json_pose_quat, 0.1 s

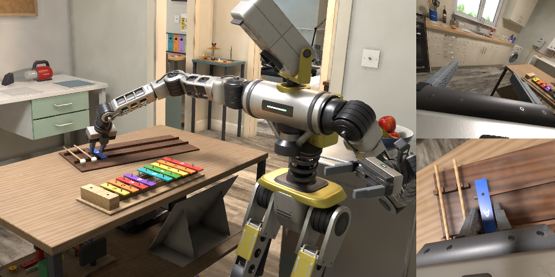R 286 -767 875, -6 -50 -87, -99 12 0, 34. L 278 340 1091, 91 -42 -7, -41 -91 8, 110. Base. Camera 1208 861 1492, -66 -69 -29, -73 68 4
{"right": {"position": [0.286, -0.767, 0.875], "rotation": [0.194, 0.642, -0.722, 0.173], "gripper": 0.034}, "left": {"position": [0.278, 0.340, 1.091], "rotation": [0.174, 0.720, -0.128, 0.659], "gripper": 0.110}, "base": [0.000, 0.000, 0.000]}

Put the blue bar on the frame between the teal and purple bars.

{"right": {"position": [0.285, -0.766, 0.873], "rotation": [0.193, 0.641, -0.722, 0.173]}}
